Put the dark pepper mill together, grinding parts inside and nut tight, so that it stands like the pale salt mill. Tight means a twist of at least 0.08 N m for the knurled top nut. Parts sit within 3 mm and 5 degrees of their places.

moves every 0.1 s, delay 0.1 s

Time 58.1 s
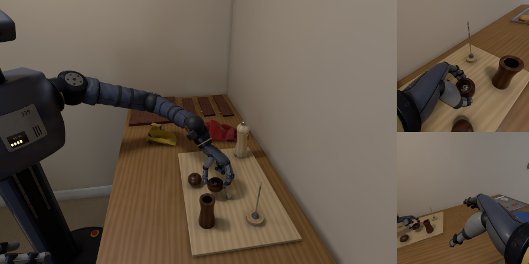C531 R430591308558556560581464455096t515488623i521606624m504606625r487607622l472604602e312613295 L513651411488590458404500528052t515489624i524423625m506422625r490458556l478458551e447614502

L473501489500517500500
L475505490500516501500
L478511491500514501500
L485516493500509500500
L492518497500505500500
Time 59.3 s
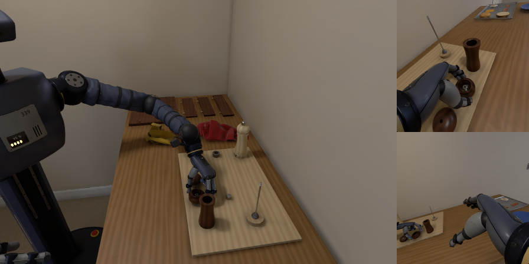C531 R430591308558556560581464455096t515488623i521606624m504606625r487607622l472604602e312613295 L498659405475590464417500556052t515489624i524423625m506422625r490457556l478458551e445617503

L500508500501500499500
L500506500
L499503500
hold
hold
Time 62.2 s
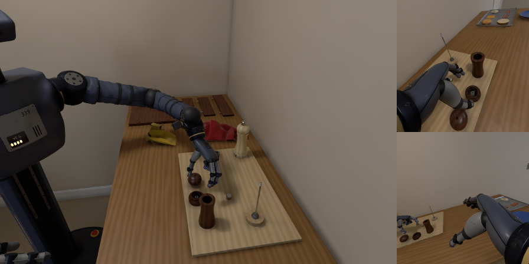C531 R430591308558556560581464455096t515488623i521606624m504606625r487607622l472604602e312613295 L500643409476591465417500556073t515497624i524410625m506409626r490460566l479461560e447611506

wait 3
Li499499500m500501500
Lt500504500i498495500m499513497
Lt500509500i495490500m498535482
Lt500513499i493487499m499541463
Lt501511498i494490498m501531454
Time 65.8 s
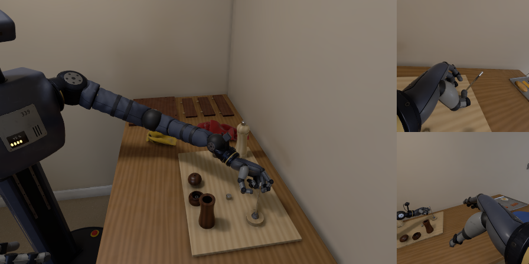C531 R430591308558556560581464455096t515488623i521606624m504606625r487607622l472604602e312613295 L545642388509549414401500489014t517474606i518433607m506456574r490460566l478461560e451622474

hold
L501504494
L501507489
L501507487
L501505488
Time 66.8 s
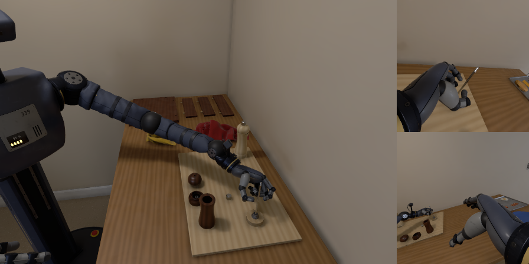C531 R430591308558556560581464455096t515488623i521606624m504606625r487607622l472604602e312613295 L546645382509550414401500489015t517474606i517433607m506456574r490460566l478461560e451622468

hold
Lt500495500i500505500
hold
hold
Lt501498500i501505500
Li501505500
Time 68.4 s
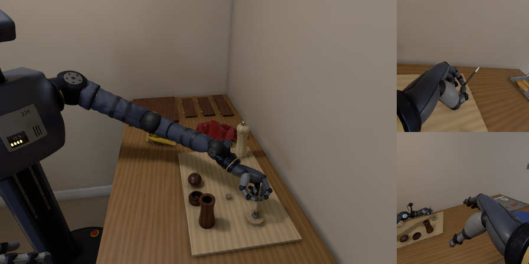C531 R430591308558556560581464455096t515488623i521606624m504606625r487607622l472604602e312613295 L546644382509550414401500489000t518463606i519448608m506456574r490460566l478461560e451621468

L500481500t501497499i501504498m500500497r500500497l501500497
L499486500t500498500i500502499m500500497r500500497l500500497
L499493500m500500497l500499498
L500499500r500499498
hold
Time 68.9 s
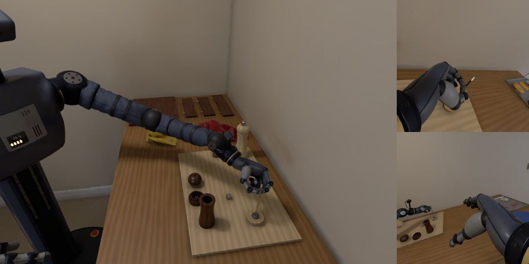C531 R430591308558556560581464455096t515488623i521606624m504606625r487607622l472604602e312613295 L546637383509550414401500489000t518462606i519450607m506456569r490460561l479460555e452619469

hold
hold
L491492504
L481485509501500501500e497503526
L468487516e492508539
L456495520501500502500e486513545
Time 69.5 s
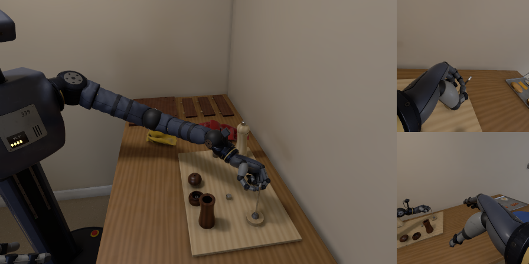C531 R430592308558556560581464455096t515488623i521606624m504606625r487607622l472604602e312613295 L542634384509550414401500489000t517462606i519450607m506456568r490459561l479460555e452620474

L450498522500500503500t500498499e482513547
L449497523500501503500t500497499i500502499m500500499r499499499l500500499
L449498523l500499499
L449499522501501502500i501503499m500499498r500499498l500499498
L452503521501501503500t500499500i500501500l500500499
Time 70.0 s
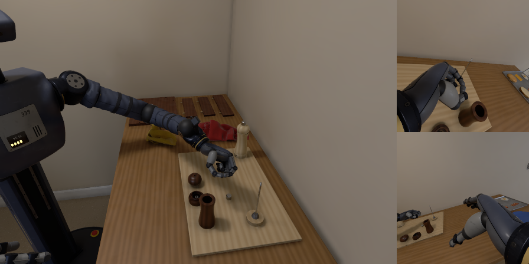C531 R430591308558555560581464455096t515488623i521606624m504606625r487607622l472604602e312613295 L517632396508551415401496489000t517461605i519450607m506456567r490459560l479460554e442626499

L458508518m500499500r500500499l501500500
L472515512t501498499i500501499m500501501r500500501e485499522
L487519506500501501500l500500501
L496514501
Lm500500501
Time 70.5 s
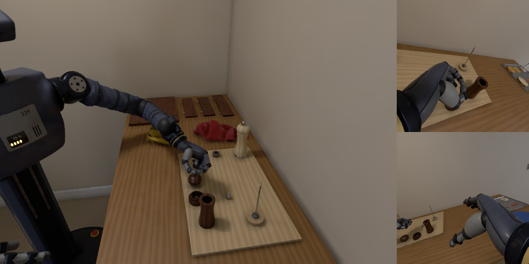C531 R430591308558555560581464455096t515488623i521606624m504606625r487607622l472604602e312613295 L498637404506552415401494489000t518462606i519450607m506456567r490458560l479459554e433627512

L500501500
hold
hold
hold
Lr500500501
Lt500502500i500497500m500500502r500500502l501500501
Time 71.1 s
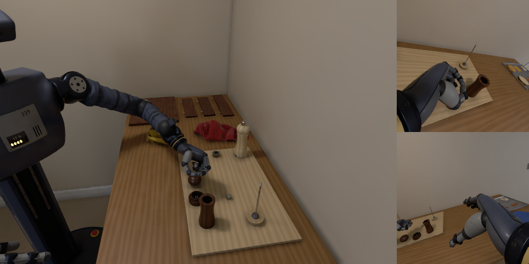C531 R430591308558556560581464455096t515488623i521606624m504606625r487607622l472604602e312613295 L498639404506552415401493489000t518462606i520450607m506456568r490458560l478459554e433627513

Lt499507501i498489500m500501503r500502503l500500502
Lt500511502i498484501m500502504r500501505l501502503
Lt500510501i498486501m500501503r500502503l500502503
Lt500506500m500500502r500500502l501501503
Lm500498502r500500501l500500502
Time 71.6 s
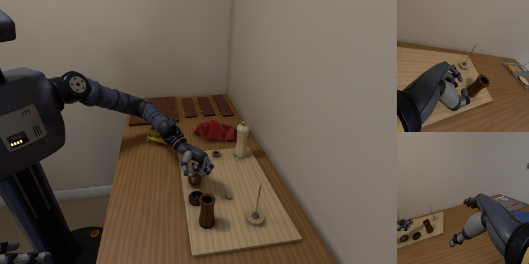C531 R430591308558556560581464455096t515488623i521606624m504606625r487607622l472604602e312613295 L498639404506552415401493489013t517473607i517433608m506458572r490460565l479461558e433627513

hold
hold
hold
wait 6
L509501496
L519502493
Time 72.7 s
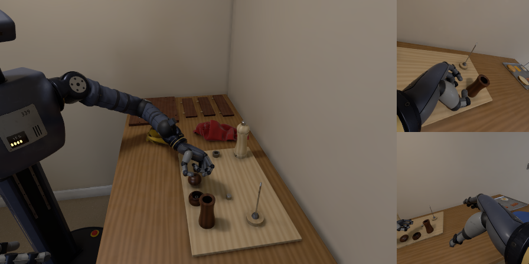C531 R430591308558556560581464455096t515488623i521606624m504606625r487607622l472604602e312613295 L500639404506552415401493489015t517473606i517432608m506456574r490460566l479461559e434627511

L524502491500500499500
L524502491
L523502491499500499500
L524501491
L524502491500499498500
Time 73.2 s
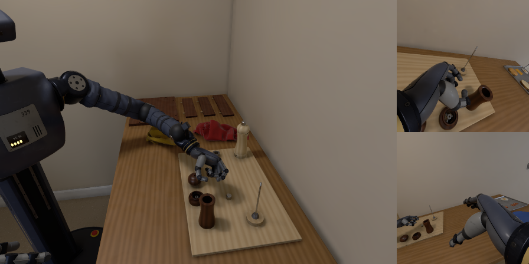C531 R430591308558556560581464455096t515488623i521606624m504606625r487607622l472604602e312613295 L511640399506552415401495490015t517473606i517432608m506456574r490460566l479461559e438628504

L524502491
L524502491
L524502491499500499500
L524502491e511494482
L524502492500499499500e511492482
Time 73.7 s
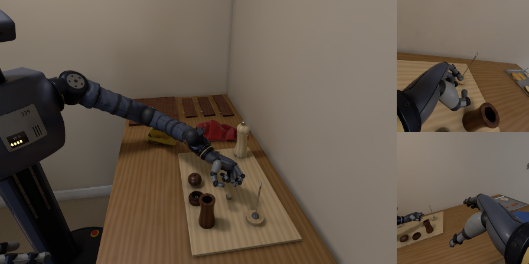C531 R430591308558556560581464455096t515488623i521606624m504606625r487607622l472604602e312613295 L526642393507551414401497490015t517473606i517432608m506456574r490460566l479461559e445627492

L524501492500499498500
L524502491
L524502491500500499500
L524502490
L524502490500499499500
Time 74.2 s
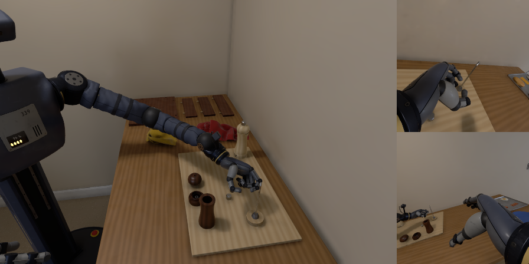C531 R430591308558556560581464455096t515488623i521606624m504606625r487607622l472604602e312613295 L539643388508550414401499490015t517473606i517432608m506456574r490460566l479461559e450622480

L522503490
L515506488500500499500
L509507487
L504504492
hold
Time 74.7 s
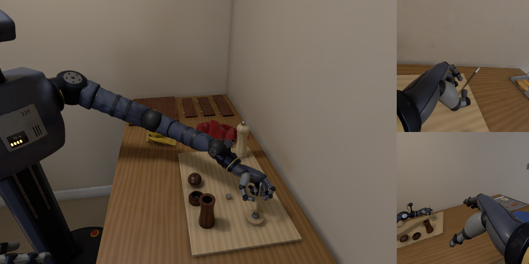C531 R430592308558556560581464455096t515488623i521606624m504606625r487607622l472604602e312613295 L546645382509550414401500490015t517473606i517432608m506456574r490460566l479461559e452620469

hold
hold
hold
L500501500
hold
hold
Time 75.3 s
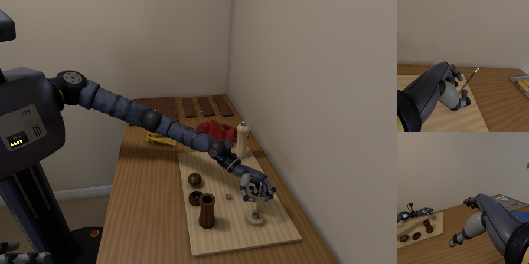C531 R430591308558556560581464455096t515488623i521606624m504606625r487607622l472604602e312613295 L546645382509550414401500490015t517473606i517432608m506456574r490460566l479461559e452620468

Lt500496500i500505500
Lt500495500
Li501506500
Li501506500
Lt500499500i501506500
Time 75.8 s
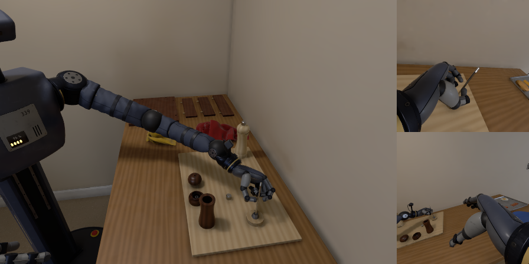C531 R430591308558556560581464455096t515488623i521606624m504606625r487607622l472604602e312613295 L546645382509550414401500490007t517469607i518438608m506456574r490460566l479461559e452620468

Lt500499500i500506500
Lt500497500i500506500
Lt500496500i501506500
Lt500496500i501505499
Lt500496500
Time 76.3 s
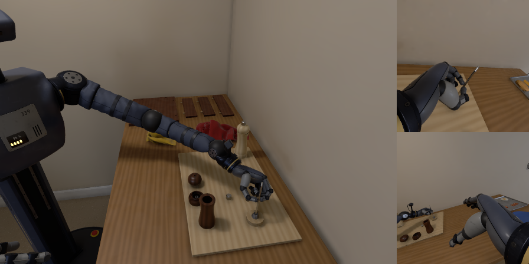C531 R430591308558556560581464455096t515488623i521606624m504606625r487607622l472604602e312613295 L546645382509550414401500490000t517465607i519447609m507456574r490460566l479461559e452620468

L500498500t500501499i500501499
L500492500t500499498i500503498m500500499
L500484500t501498498i501504498m500500497r500500497l501500498
L500481500i501504498l501500497
L500483501i500502500m500500497r500500497
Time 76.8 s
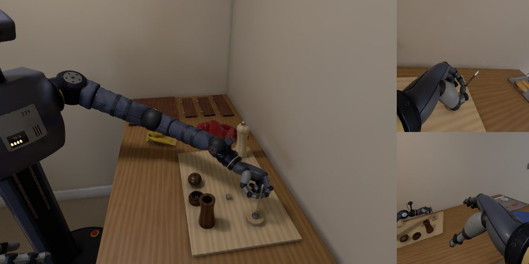C531 R430591308558556560581464455096t515488623i521606624m504606625r487607622l472604602e312613295 L546641382509550414401500490000t518463605i520450607m507456572r490460564l479461558e453619469

L500489501t500498500i500501500m500500497r500500497l500500498
Lm500500497r500499498l500499498
hold
hold
Lt500498499
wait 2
L491492503
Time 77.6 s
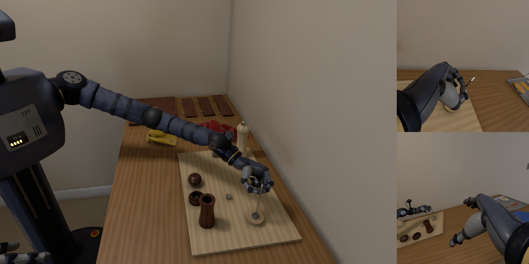C531 R430591308558556560581464455096t515488623i521606624m504606625r487607622l472604602e312613295 L546637383509550414401500490000t518463606i520451607m507456568r491459561l479460555e453617470

L481486508
L468488516501500501500e493507540
L456495521501500502500e488510547
L450498523501500503500t500498499i500501499r499499499e483510548
L448498523501501503500t500497499m500500499e482507545
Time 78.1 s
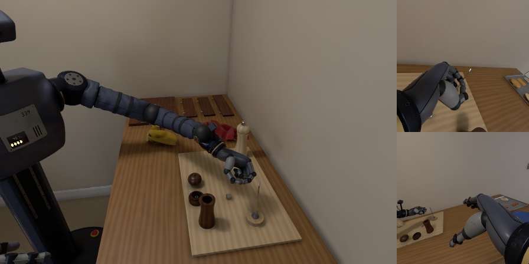C531 R430591308558556560581464455096t515488623i521606624m504606625r487607622l472604602e312613295 L531633390509551415401498489000t518463606i520451607m507456568r491459561l479460555e450621485

L448498522501501502500i500502498r500499498l500499499e481503543
L449499522501501502500m500500498l500499498e481499541
L453503521501501503500m500500498r500499498e481496537
L459508519t500499500i500501500m500500499r500500499
L473515512501501502500m500500501r500500501l500500501
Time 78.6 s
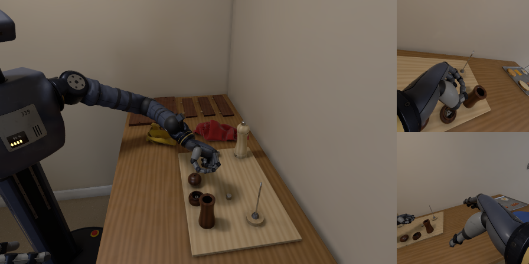C531 R430591308558555560581464455096t515488623i521606624m504606625r487607622l472604602e312613295 L504633402507553416401495489000t517462606i520451607m507456566r490458558l479459553e440622508

L486520506l500501501
L495514501
Lm500500501l501500501
L500501500r500501501
hold
hold
